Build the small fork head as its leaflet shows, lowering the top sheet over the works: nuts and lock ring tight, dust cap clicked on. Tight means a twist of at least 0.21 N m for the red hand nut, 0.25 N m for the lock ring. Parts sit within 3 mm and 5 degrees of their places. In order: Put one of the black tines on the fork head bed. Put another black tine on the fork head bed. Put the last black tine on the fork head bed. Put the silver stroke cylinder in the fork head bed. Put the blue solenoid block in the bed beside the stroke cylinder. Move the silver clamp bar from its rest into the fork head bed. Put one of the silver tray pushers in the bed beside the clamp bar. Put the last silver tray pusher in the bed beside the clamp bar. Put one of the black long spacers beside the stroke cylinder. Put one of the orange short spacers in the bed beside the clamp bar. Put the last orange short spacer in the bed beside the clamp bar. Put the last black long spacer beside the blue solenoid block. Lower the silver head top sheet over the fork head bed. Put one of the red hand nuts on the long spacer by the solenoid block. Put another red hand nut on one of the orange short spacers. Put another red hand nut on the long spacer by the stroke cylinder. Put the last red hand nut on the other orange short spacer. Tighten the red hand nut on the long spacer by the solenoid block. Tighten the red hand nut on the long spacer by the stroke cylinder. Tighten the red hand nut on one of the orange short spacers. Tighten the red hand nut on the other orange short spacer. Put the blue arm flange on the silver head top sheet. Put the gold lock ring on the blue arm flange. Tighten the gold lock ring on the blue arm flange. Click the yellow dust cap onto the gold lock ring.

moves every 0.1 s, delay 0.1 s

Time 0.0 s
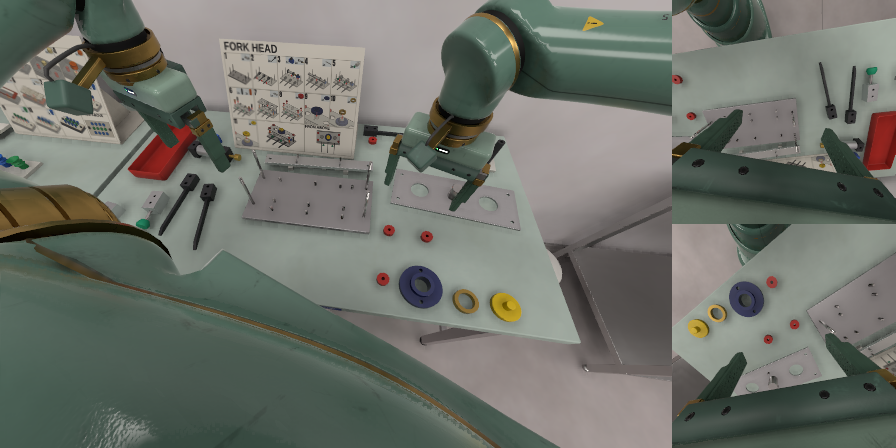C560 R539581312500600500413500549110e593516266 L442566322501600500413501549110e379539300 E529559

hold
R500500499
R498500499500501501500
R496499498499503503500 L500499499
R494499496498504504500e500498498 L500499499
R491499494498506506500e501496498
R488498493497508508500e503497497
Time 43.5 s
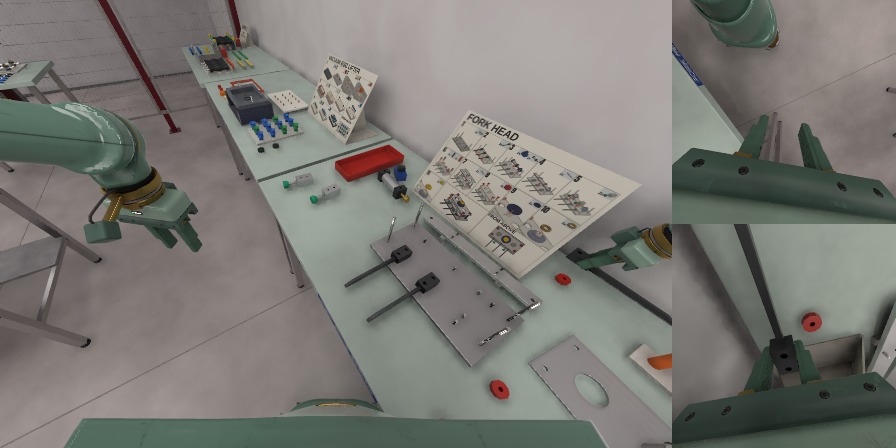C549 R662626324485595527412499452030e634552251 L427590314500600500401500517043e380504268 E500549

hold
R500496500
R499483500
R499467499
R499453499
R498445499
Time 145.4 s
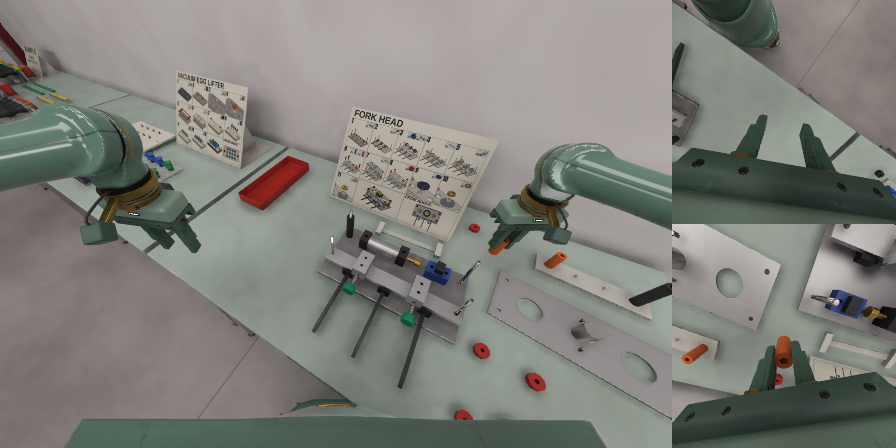C549 R592609326500600500400500501021e629547265 L426590313500600500401500516047e370533266 E500549

R445491505
R446492504
R446492504
R445491505
R445491505
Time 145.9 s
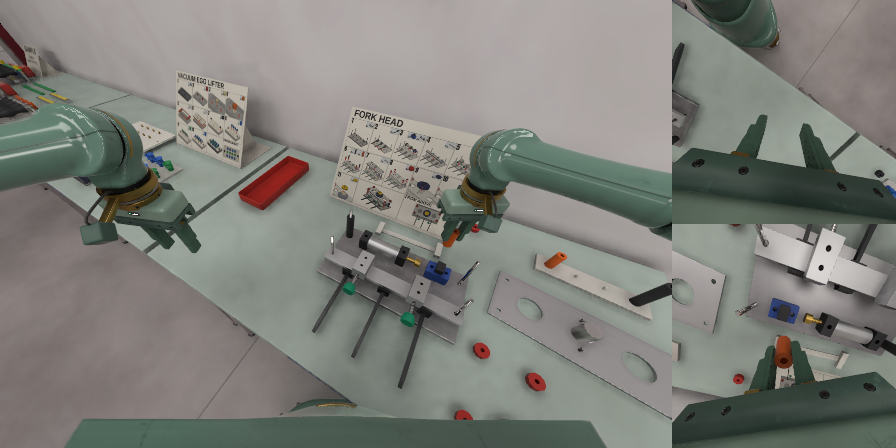C549 R563604329501600500400501501021e617547282 L426590313500600500401500516047e370533266 E500549

R445491505
R446491504
R446491504
R445491505501500501500
R445492504
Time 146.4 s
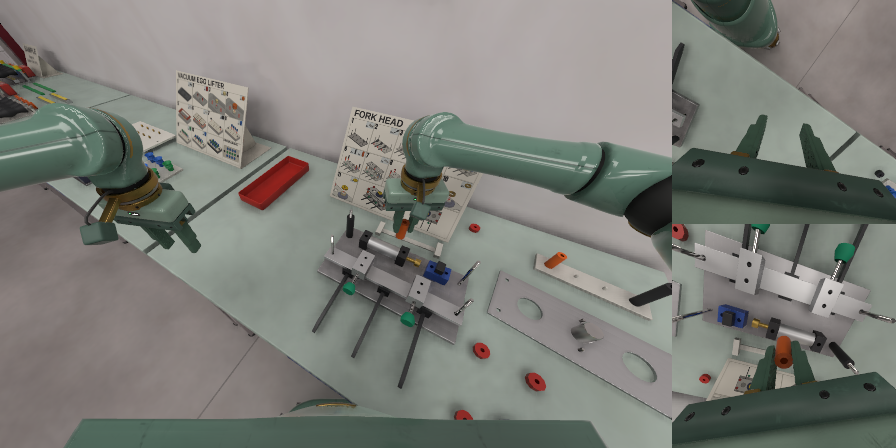C549 R533600332500600500400500501021e596544297 L426590313500600500401500516047e370533266 E500549

R446491504
R446491504
R447493505
R450496505
R462502503
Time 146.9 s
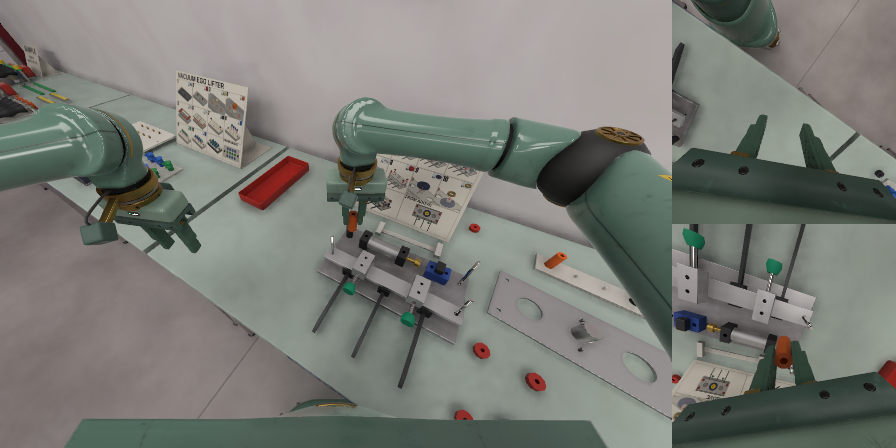C549 R505597335500600500400500501021e571540306 L426590313500600500401500516047e371533266 E500549

R475506502
R488506501
hold
hold
hold
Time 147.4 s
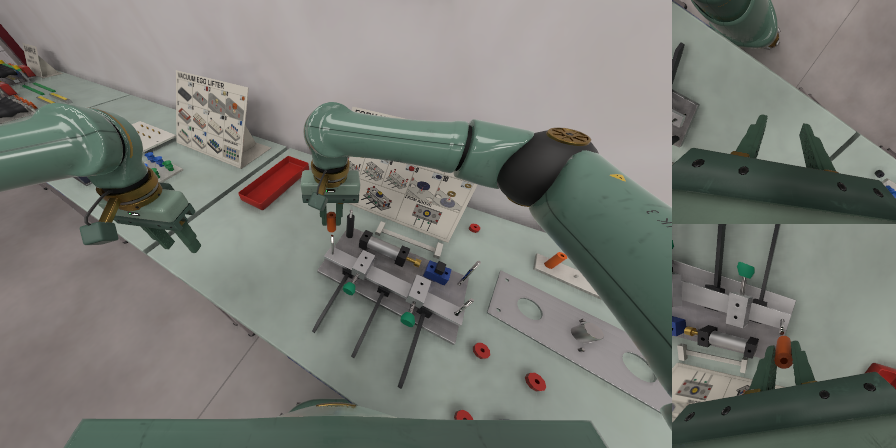C549 R498599336500600501400500501021e564542306 L426590313500600500401500516047e370533266 E500549

hold
hold
hold
R501499500
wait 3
R501501494
R501503489
R500504492500501499500
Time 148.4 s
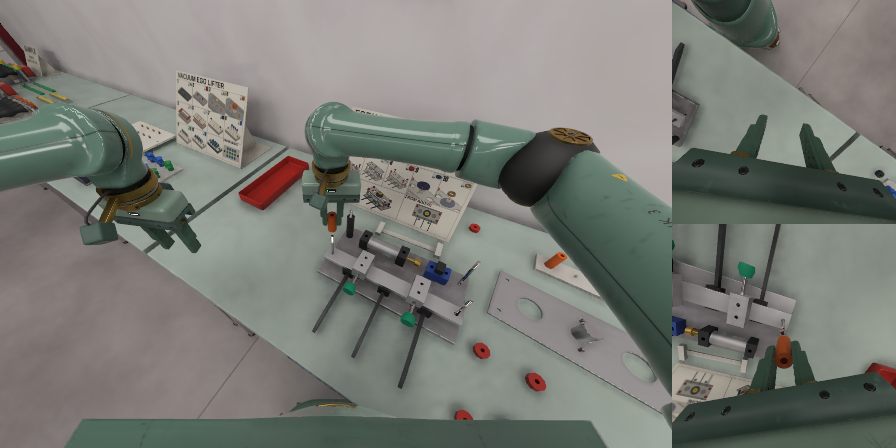C549 R499599334500600501400500501021e566542306 L426590313500600500401500516047e370533266 E500549

R500505497e498506500
R499505500
R500505500
R500505499
R501505499
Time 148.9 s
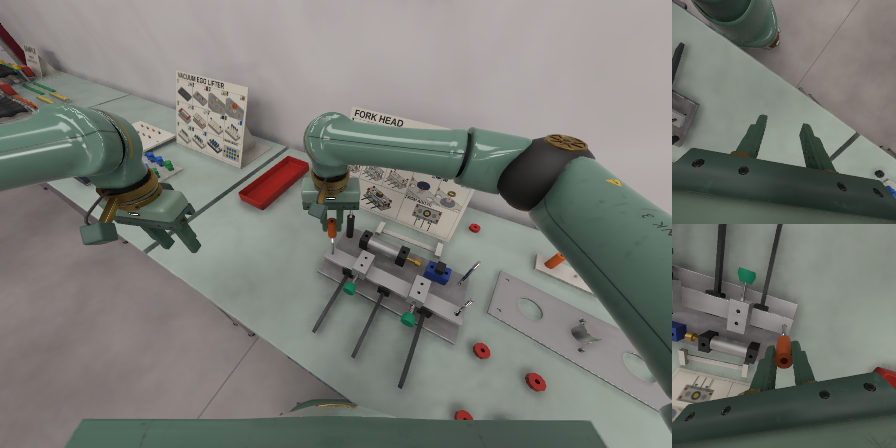C549 R499602333501600501400501502021e565544306 L426590313500600500401500516047e370533266 E500549

R500504500
R500503500
hold
hold
hold
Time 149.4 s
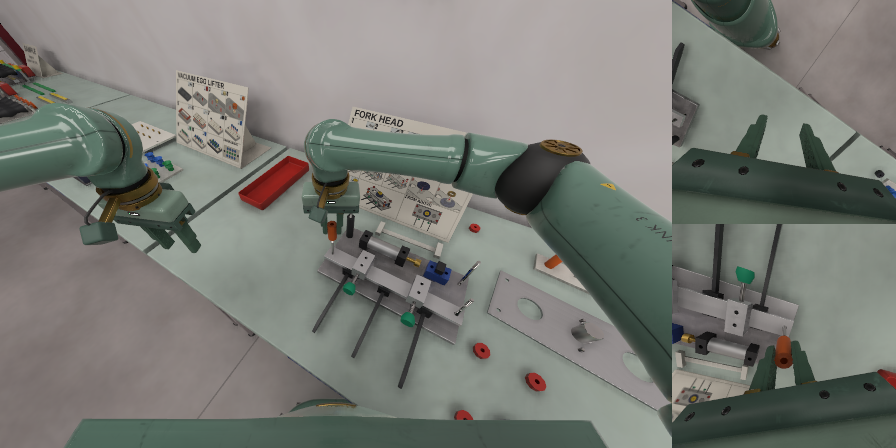C549 R499604333501600501400501501021e565545306 L426590313500600500401500516047e370533266 E500549

R500509500
R500519500
R500525499
R501525499
R500525499
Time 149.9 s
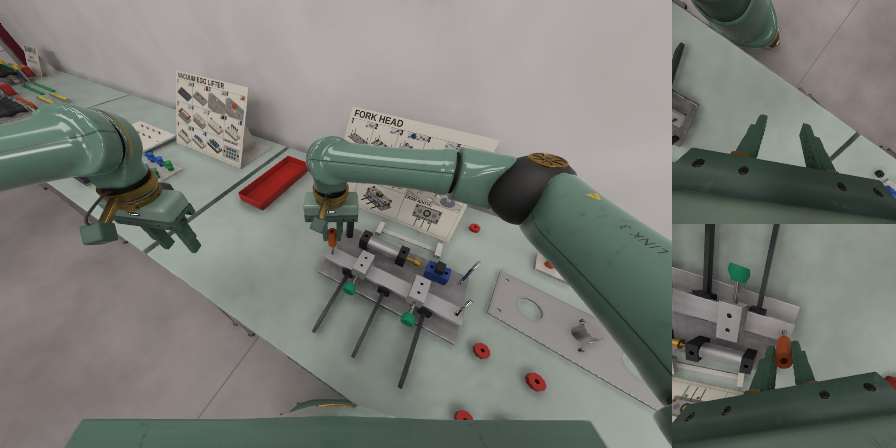C549 R499612333501600500400501501021e565549306 L426590313500600500401500516047e370533266 E500549

R500523500
R500517500
R501511500
R500505499
hold
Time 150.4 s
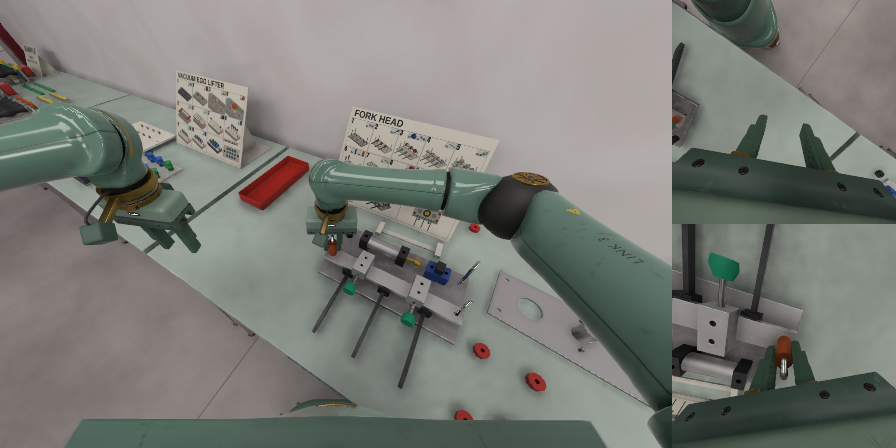C549 R499621333501600501400501501021e564556305 L426590313500600500401500516047e370533266 E500549

hold
R500502499500500500515
R500502499500500500513
hold
hold
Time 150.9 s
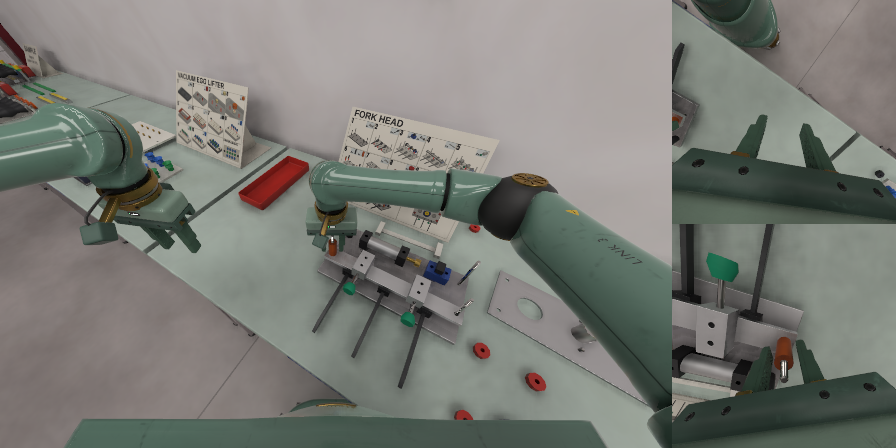C549 R499622333501600501400501502034e564556304 L426590313500600500401500516047e370533266 E500549

R500496500
R500484500
R501469500
R502455500
R505448499
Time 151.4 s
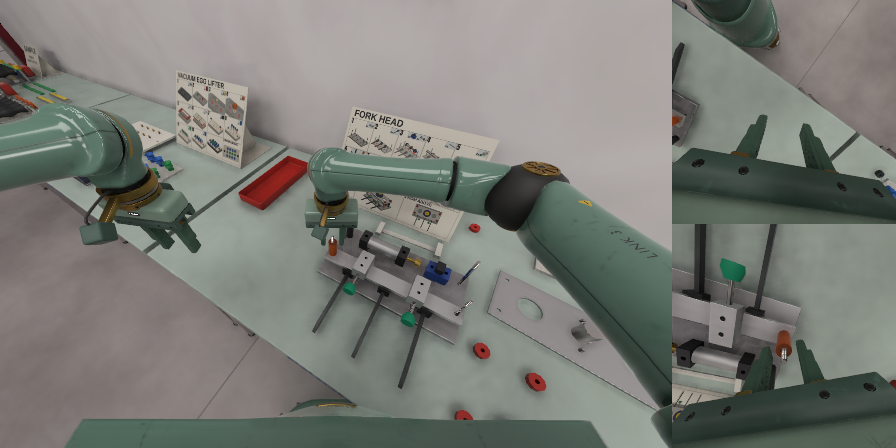C549 R499613333501600501400501501034e565552305 L426590313500600500401500516047e370533266 E500549

R515448499
R527453499499500500506
R541463499e537480494
R550475499
R555487498
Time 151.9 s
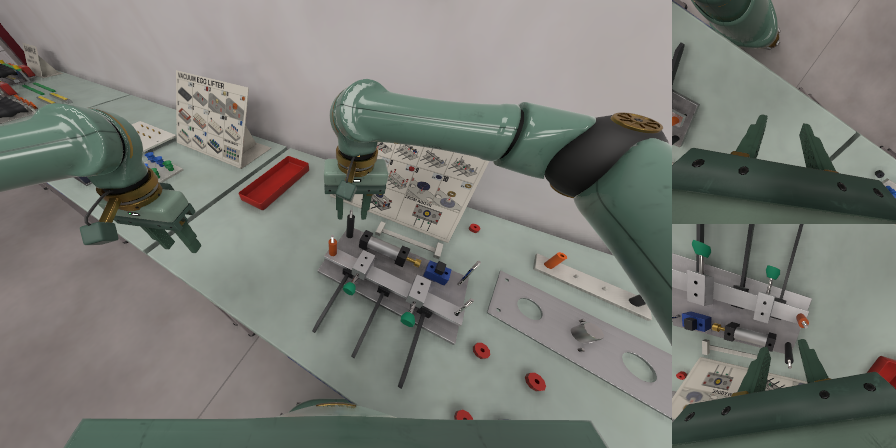C549 R515589333500600501400500502040e581536304 L426590313500600500401500516047e370533266 E500549

R557494498
R558498498
R559499499
R558500498
R558500498e540507472
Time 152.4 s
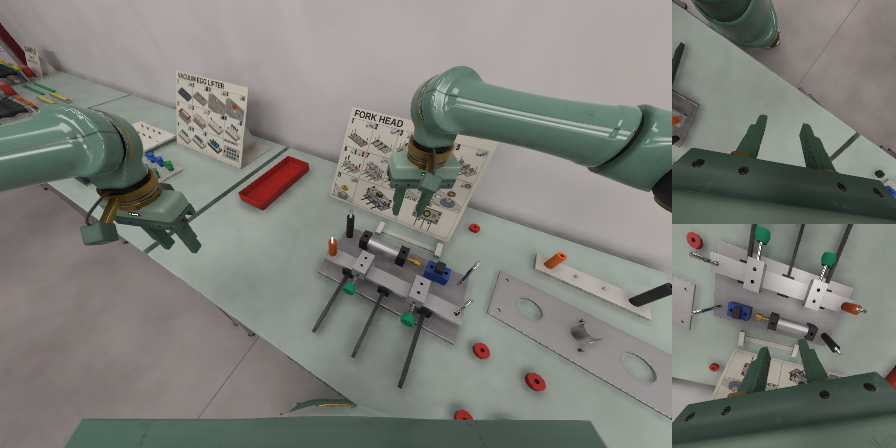C549 R545587332500600501400500502040e605536292 L426590313500600500401500516047e370533266 E500549

R558500498
R559501498
R559500498
R558500498
R558500498
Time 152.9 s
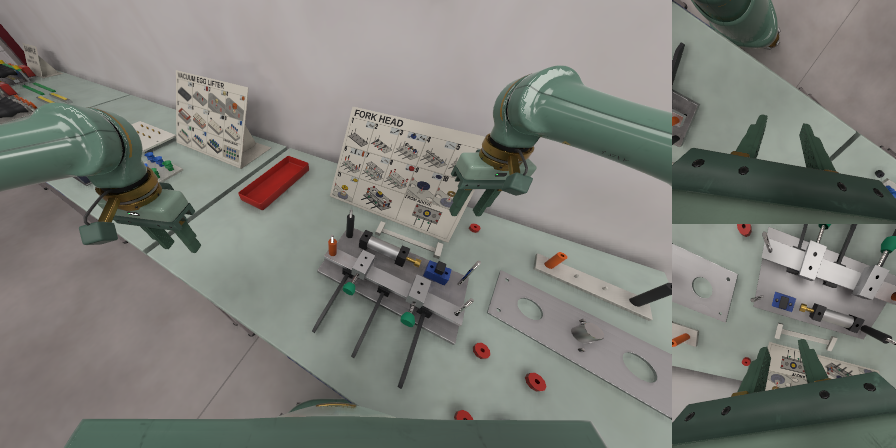C549 R575587331500600500400500502040e622538276 L426590313500600500401500516047e370533266 E500549

R557500498
R557500499
R557500498
R557500498
R557499498
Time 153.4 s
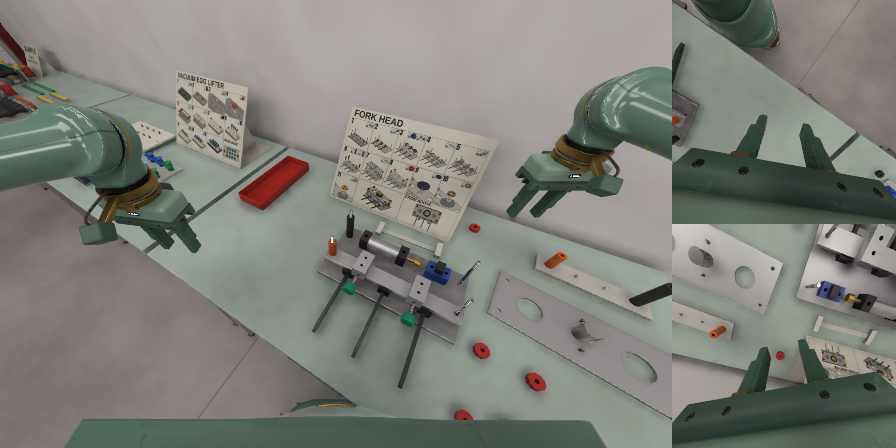C549 R606587330500600500400500501040e631539262 L426590313500600500401500516047e370533266 E500549

R557500498
R556502498
R555509498
R553517499500500499500
R546529499
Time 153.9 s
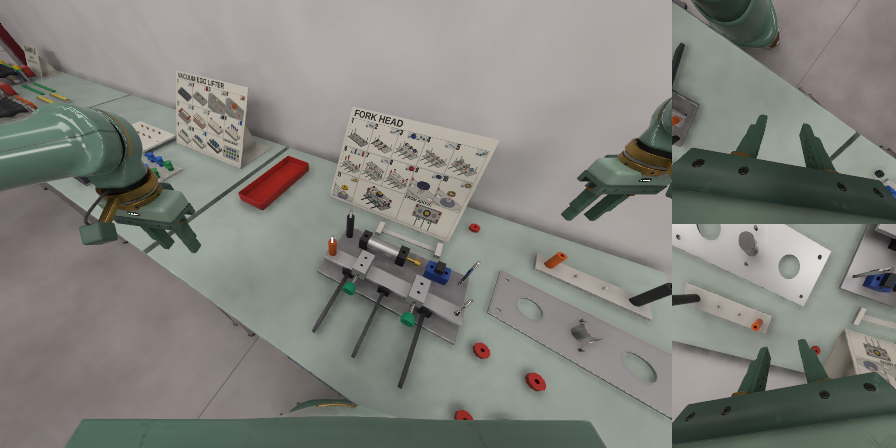C549 R635590328500600500400500501040e633541257 L426590313500600500401500516047e370533266 E500549

R537539499500500500500
R526547499
R517549500
R508542500
R502530500
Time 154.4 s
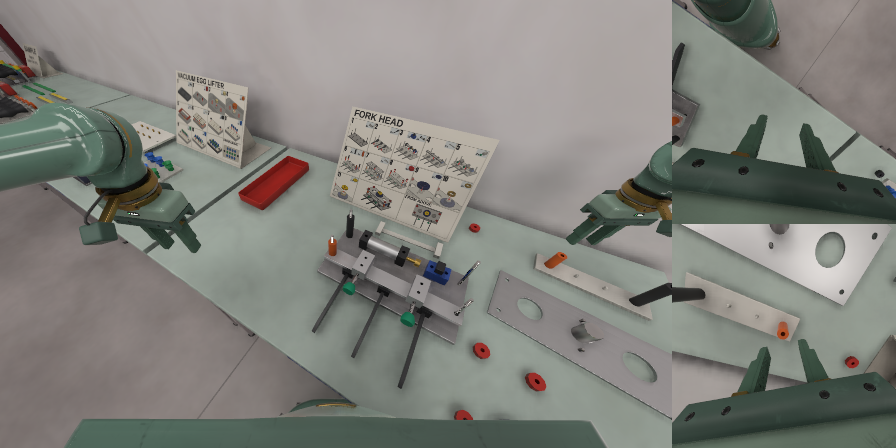C549 R648613328499600499400499501040e631548259 L426590313500600500401500516047e370533266 E500549

R499516500
R499505501
hold
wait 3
R499499499
hold
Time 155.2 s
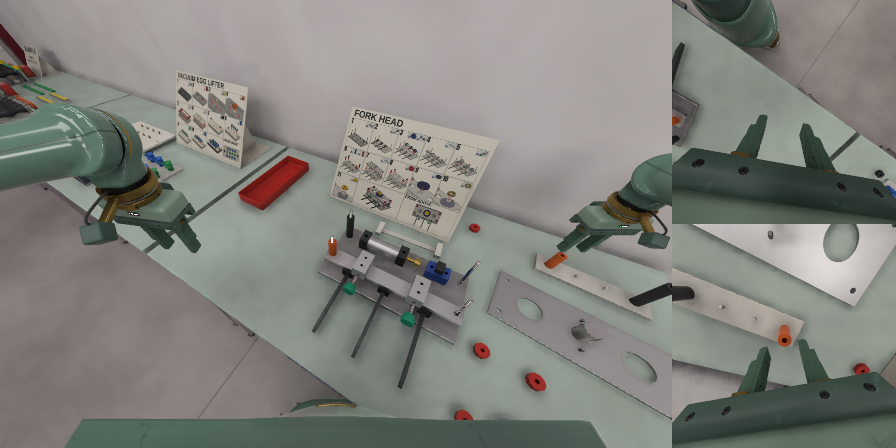C549 R649617328500600500400500501040e631550259 L426590313500600500401500516047e370533266 E500549

R499500500
hold
hold
hold
R500509499
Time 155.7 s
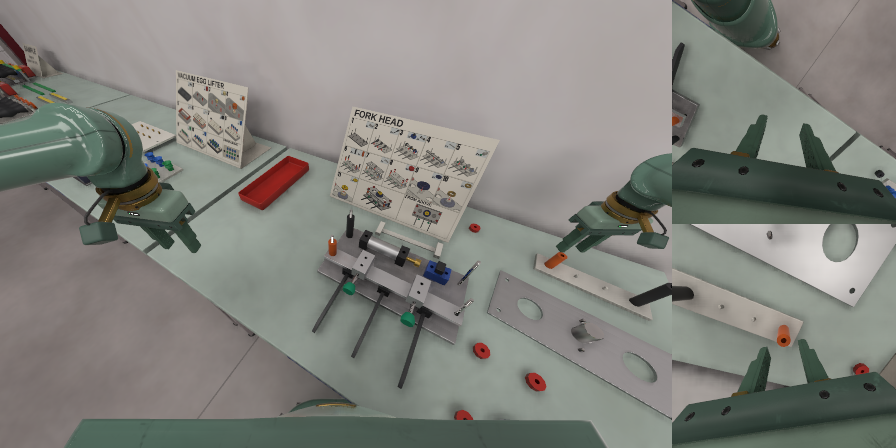C549 R648617328500600500400500501040e631550259 L426590313500600500401500516047e370533266 E500549

R500519498500499499500
R500524498
R500523499500500500500
R500519499
R500513500
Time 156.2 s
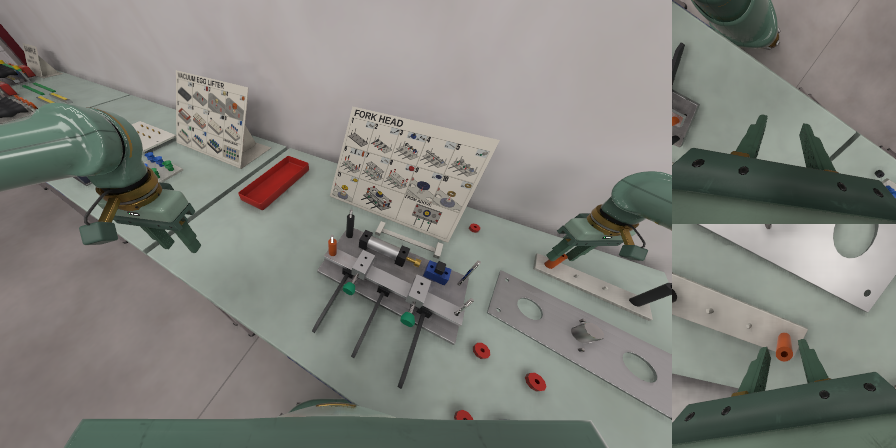C549 R648628328500600500400500501040e630554261 L426590313500600500401500516047e370533266 E500549

hold
R500501500
hold
R500499499500500500460
hold
hold
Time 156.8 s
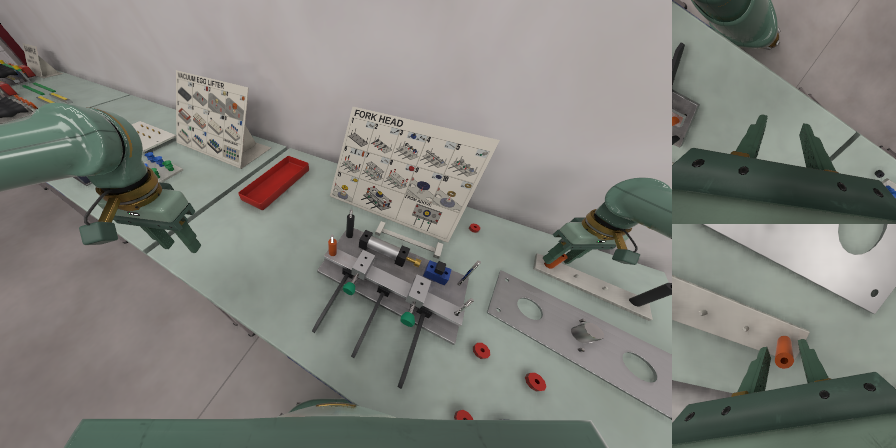C549 R648630328500600500400500501038e629555261 L426590313500600500401500516047e370533266 E500549

R500500500
R500494500
R500482500
R500473500
R499473499
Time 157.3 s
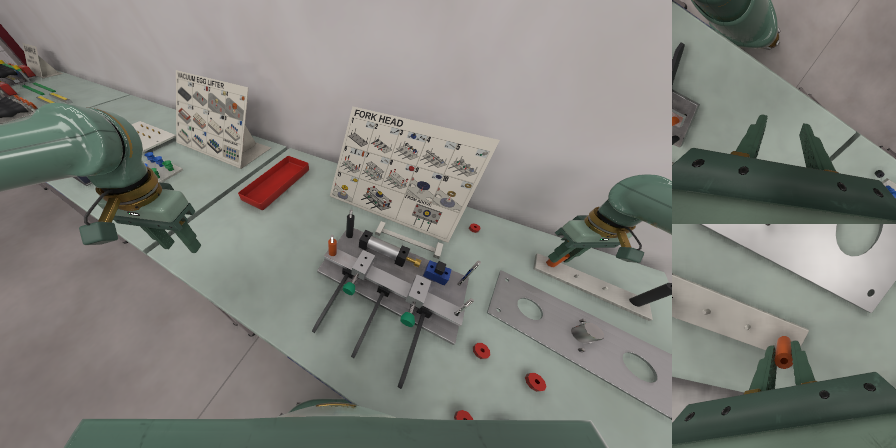C549 R648625328500600500400500501021e630552260 L426590313500600500401500516047e370533266 E500549

R499481500
R500491500
hold
hold
R489499497
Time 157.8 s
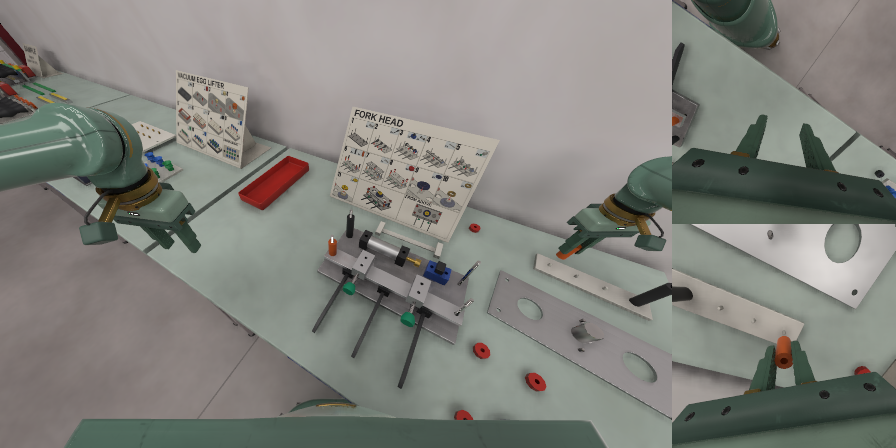C549 R648619328500600500400500501021e631550259 L426590313500600500401500516047e370533266 E500549

R477499495
R468500492e505493489
R464500491
R469499493
R478500495
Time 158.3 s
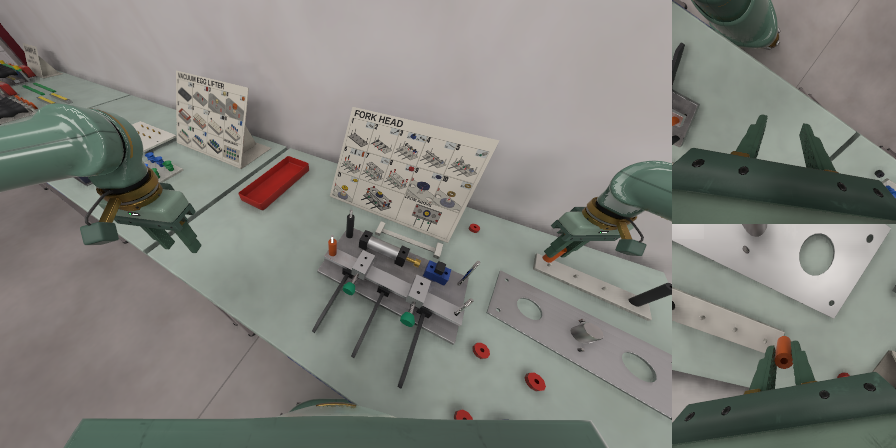C549 R634619325501600500400501501021e633548254 L426590313500600500401500516047e370533267 E500549

R488500498
R496500499500500500500
hold
hold
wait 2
B497497500
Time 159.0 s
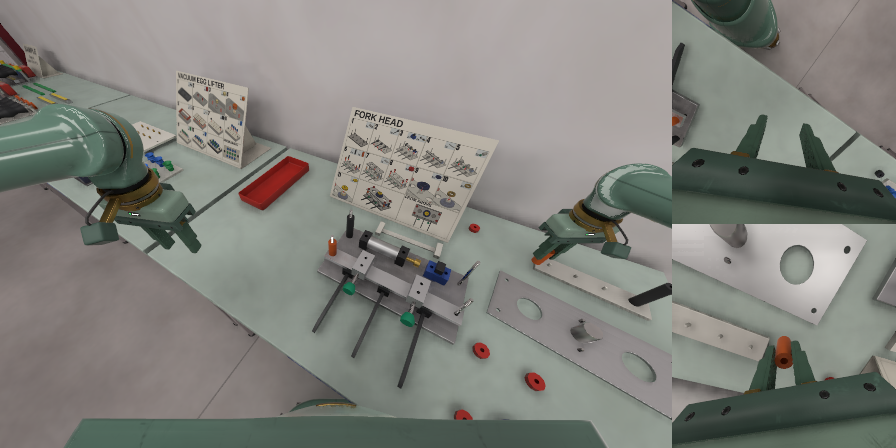C549 R630619324500600500400500501021e633548254 L426590313500600500401500516047e370533266 E500549

B492491500
B486485500
B481479499
B476474499
B472470500
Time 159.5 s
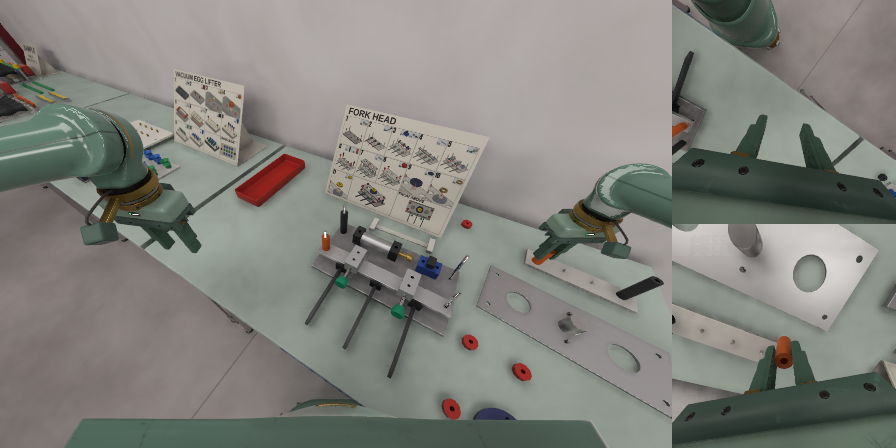C549 R630619324501600500400501501021e635548252 L426590313500600500401500516047e372533265 E500549

R500499499 B470467500
B469465499
B468465499
B470467499
B472469499
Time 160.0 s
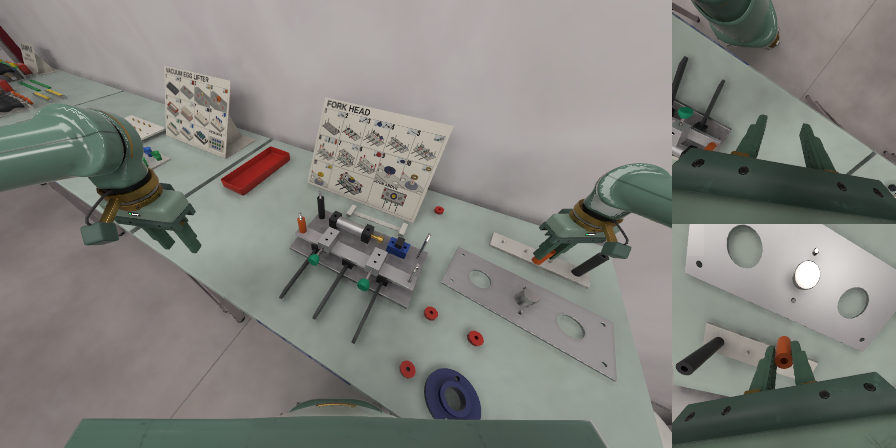C549 R630619324500600500400500501021e635548253 L426590313500600500401500516047e372533265 E500549

B476473499
B480478500
B485484500
B490490500
hold
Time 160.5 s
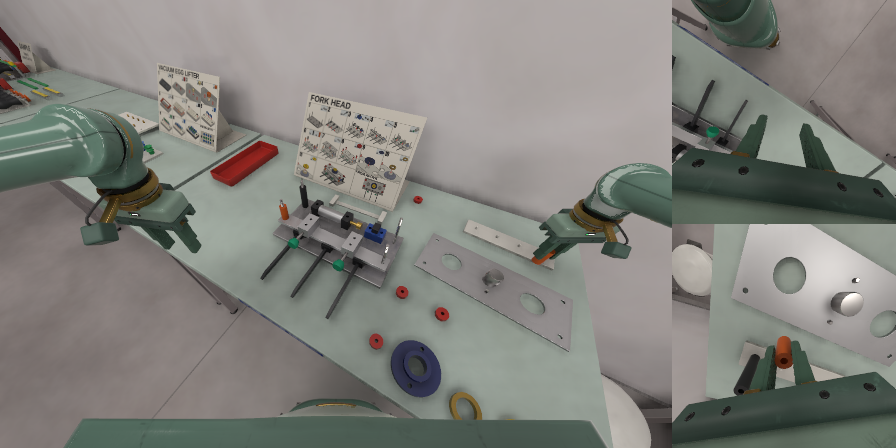C549 R630619324500600500400500501021e633548254 L426590313500600500401500516047e370533266 E500549

hold
hold
hold
hold
R487496500
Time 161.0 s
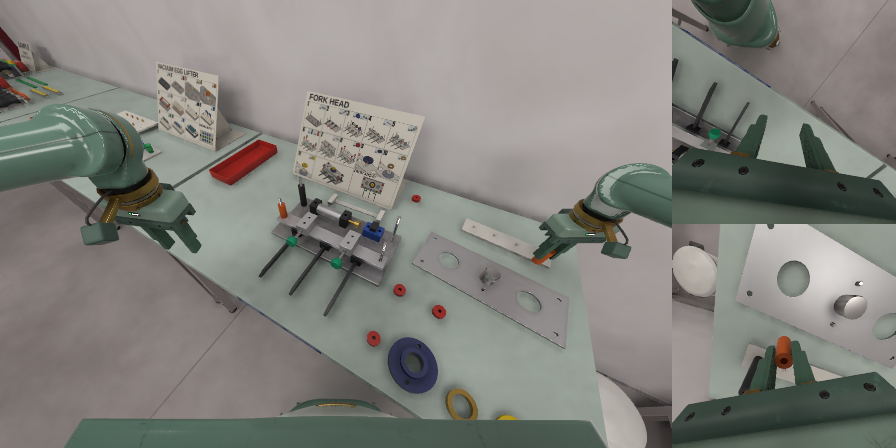C549 R630619324500600500400500501021e633548254 L426590313500600500401500516047e370533266 E500549

R471493501
R458489502
R452488502
R448487503
R447487503
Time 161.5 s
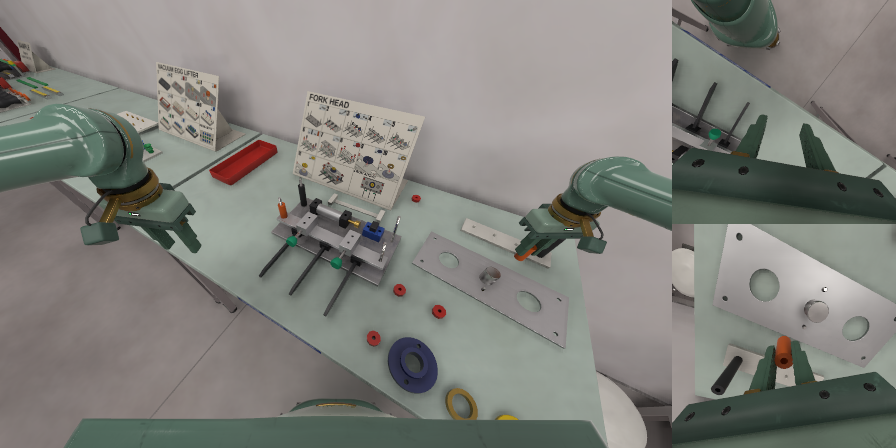C549 R612614325501600500400501501021e632548258 L426590313500600500401500516047e370533267 E500549

R447487502
R448487502
R447487502
R447487503
R447487502
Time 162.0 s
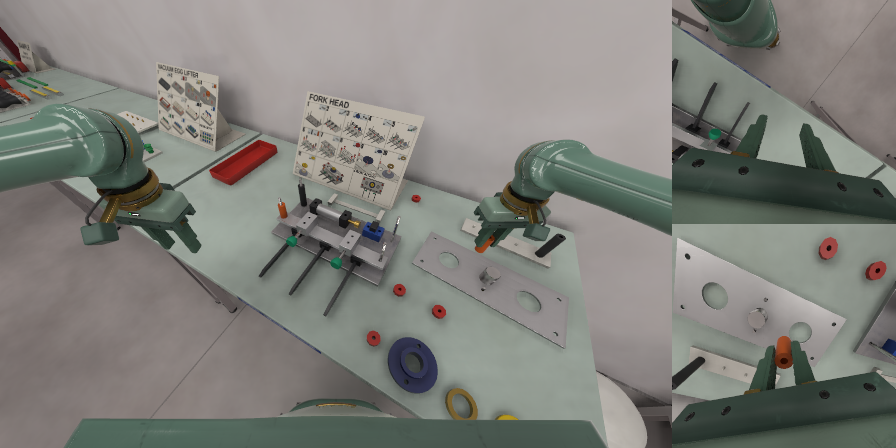C549 R584608327501600500400501501021e625548271 L426590313500600500401500516047e370533267 E500549

R447487502
R447487502
R448487503
R448487502
R448487502
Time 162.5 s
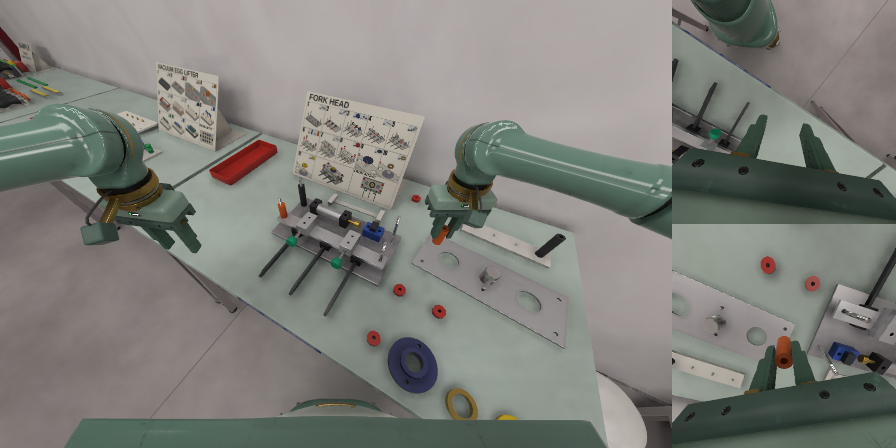C549 R558602329501600500400501501021e614546284 L426590313500600500401500516047e370533266 E500549

R448488502
R451491502
R463499501
R476505501
R489505500
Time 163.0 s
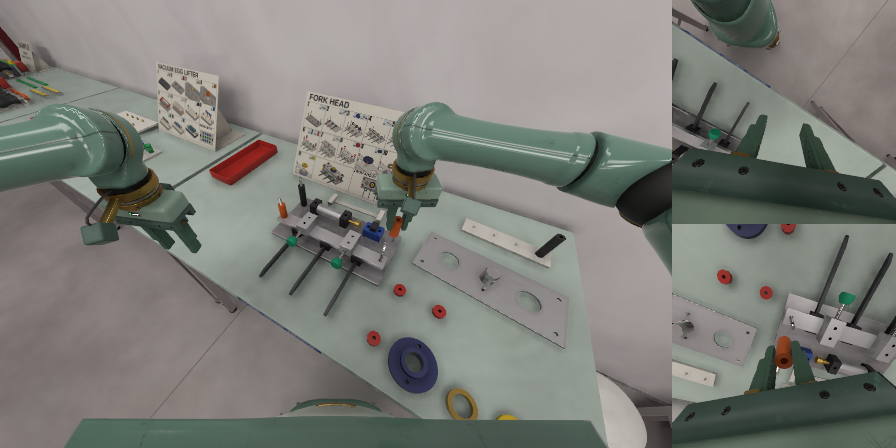C549 R533597330501600499400501501021e597542297 L426590313500600500401500516047e371533266 E500549

hold
hold
R500499499500500501500
hold
R500500499
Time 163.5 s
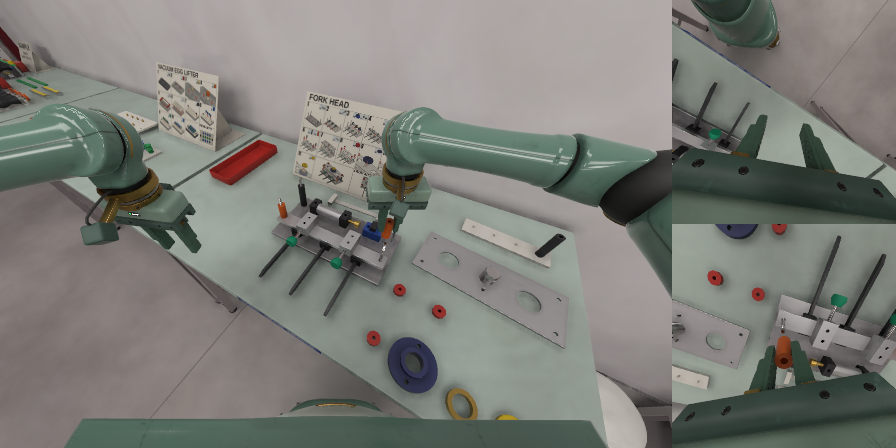C549 R530599330500600500400500501021e595543298 L426590313500600500401500516047e370533266 E500549

R500501493
R499502487
R500503490
R500504497
R500505500
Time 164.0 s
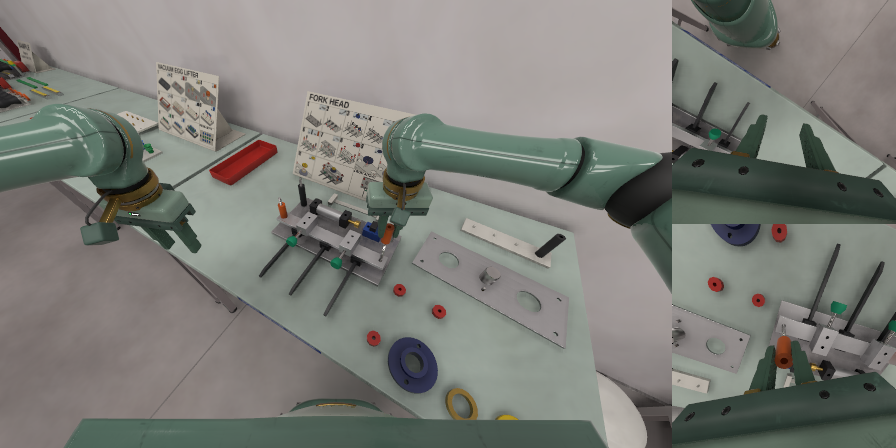C549 R530600327500600500400500501021e596544298 L426590313500600500401500516047e370533267 E500549

R500505500
R500504500
R500505499
R500505499
R500503500
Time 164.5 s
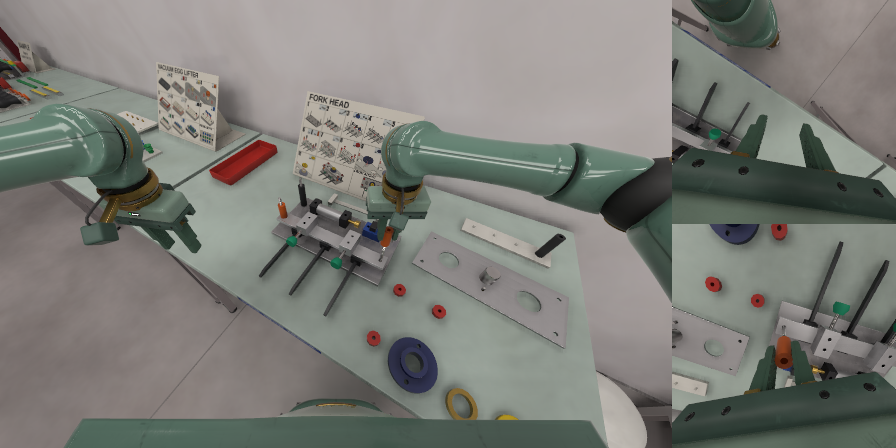C549 R530603327500600499400500501021e596546298 L426590313500600500401500516047e370533266 E500549

R500501500
hold
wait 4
R501499499
hold
hold
